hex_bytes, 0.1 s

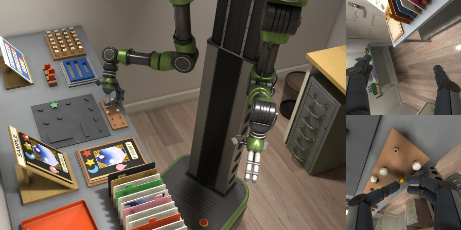R -156 1422 1586, 26 95 -15, 44 2 90, 12, tips 0 -15 130, 12 14 130, -12 14 130. L 352 1194 998, -16 65 -74, 13 76 64, 126, tips 0 75 145, 12 -74 147, -12 -74 147. Base. Camera 1434, 5 68 73, 100 -8 0

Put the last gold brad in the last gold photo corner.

8067F97FE800800800FC8800800800800800800800800800800800800800800800000800800800800800800800800800800800800
